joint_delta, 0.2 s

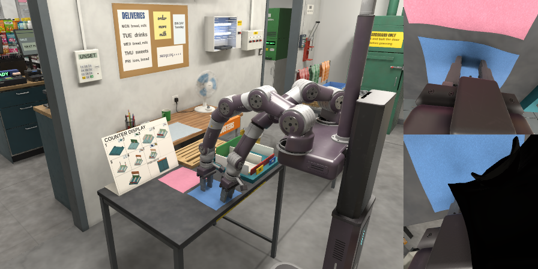R joints -57 72 35 42 -25 27 82, 364 197 16, 22 -1 -98, -7 -100 0, 40. L joints -1 69 30 58 0 22 -3, 501 185 13, 1 0 -100, -6 -100 0, 40. Torso joints 853. Base. Camera -341 1182 832, 61 -70 -37, -75 -66 -1

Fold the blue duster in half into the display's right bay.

R500502498499501501498490 L500504499497501501498490 B500500500
